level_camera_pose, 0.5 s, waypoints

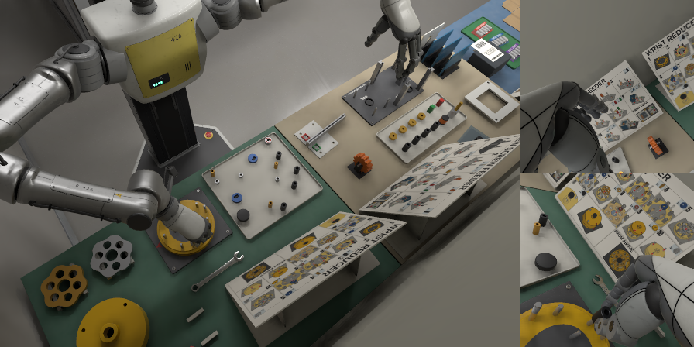R -131 942 300, 0 100 0, 88 0 -48, 4, tips 16 37 134, 17 65 135, 7 48 68, -11 47 60. L 333 620 655, 0 100 0, -60 0 80, 104, tips 9 10 133, 25 -112 135, 7 -113 135, -11 -113 131. Base. Camera 1025, 4 88 46, 100 -4 0
R467735325500600500588500452004t500500500i500500500m500500500r500500500 L583655414500600500440500580104t500500500i500500500m500500500r500500500 B500500500

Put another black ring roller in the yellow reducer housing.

R467738325500600500588500452000t501513496i502487496r500499500
